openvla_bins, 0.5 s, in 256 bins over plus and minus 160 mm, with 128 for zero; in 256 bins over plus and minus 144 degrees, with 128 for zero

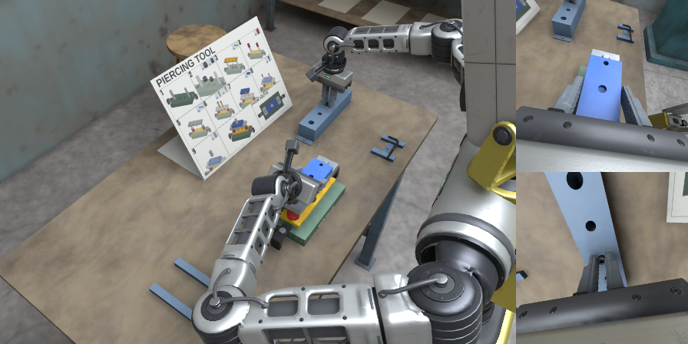R 216 -216 1316, 1 68 73, -78 -46 43, 12. L 125 13 1020, 49 -12 87, 81 43 -40, 58. Base. Camera 879, 0 -68 -73

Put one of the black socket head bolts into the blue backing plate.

128 123 123 128 128 128 0 126 121 118 128 127 128 153 128 128 128
